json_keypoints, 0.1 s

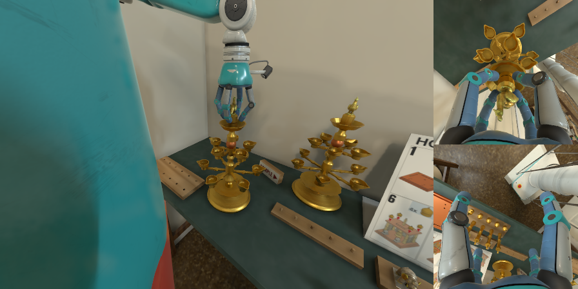R 276 -150 251, 0 0 -100, -8 100 0, 126, tips 0 -73 123, 72 0 123, 0 72 123, -72 0 123. L 350 389 299, 0 0 -100, 53 -85 0, 33, tips 0 23 123, 23 0 123, 0 -24 123, -23 0 123. Base. Head 60 28. Camera 121 79 417, 44 76 -47, 87 -50 0
{"right": {"points": [275.3, -149.8, 371.4, 282.0, -222.8, 251.5, 269.6, -77.3, 251.2], "thumb": [0.0, -72.6, 123.2], "index": [72.4, 0.0, 123.3], "middle": [0.0, 72.4, 123.3], "ring": [-72.4, 0.0, 123.3]}, "left": {"points": [350.6, 388.7, 419.3, 364.7, 366.3, 299.3, 336.2, 411.5, 299.4], "thumb": [0.0, 23.1, 123.0], "index": [23.4, 0.0, 123.4], "middle": [0.0, -23.6, 123.2], "ring": [-23.3, 0.0, 123.0]}, "base": [0.0, 0.0, 0.000], "head": [1.048, 0.492]}

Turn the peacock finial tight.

{"right": {"points": [275.4, -150.0, 371.3, 282.1, -223.0, 251.4, 269.8, -77.4, 251.1]}, "left": {"points": [350.8, 388.4, 419.5, 365.1, 366.3, 299.4, 336.4, 411.5, 299.6], "thumb": [0.0, 23.2, 123.0], "index": [23.7, 0.0, 123.0], "middle": [0.0, -24.3, 122.6], "ring": [-23.5, 0.0, 122.7]}, "base": [-0.1, 0.0, 0.000]}
